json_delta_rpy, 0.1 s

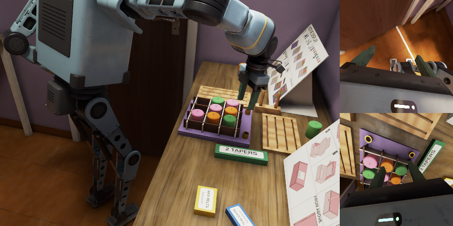R 215 -603 931, -8 3 -100, -47 -89 1, 61. L 138 196 637, 52 -16 -84, -18 -98 7, 110. Base. Camera -601 -1012 1447, 60 57 -55, 70 -71 3

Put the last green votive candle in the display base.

{"right": {"position": {"x": 16.4, "y": -18.6, "z": -2.1}, "rotation": {"roll": -1.4, "pitch": -2.3, "yaw": -1.4}}}
